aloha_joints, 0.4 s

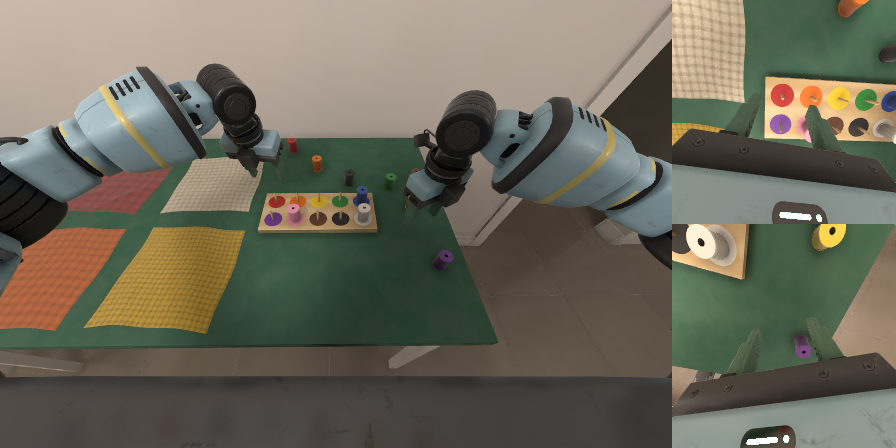R joints 109 40 -77 103 83 -98 33, 513 -187 107, 2 0 -100, 48 -88 1, 60. L joints 115 31 -83 81 76 -84 42, 641 171 120, 26 -4 -97, -15 -99 0, 61. Torso joints 384. Base. Head 0 52. Camera 198 0 480, 62 0 -79, 0 -100 0
[2.000, 0.532, -1.441, 1.421, 1.320, -1.462, 0.734, 0.55, 1.897, 0.690, -1.343, 1.795, 1.450, -1.704, 0.583, 0.54, 0.384, 0.000, 0.000, 0.000, 0.001, 0.906]

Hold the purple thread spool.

[2.000, 0.532, -1.441, 1.419, 1.320, -1.462, 0.733, 0.55, 1.851, 0.886, -1.342, 2.014, 1.463, -1.678, 0.683, 0.54, 0.384, 0.000, 0.000, 0.000, 0.001, 0.906]
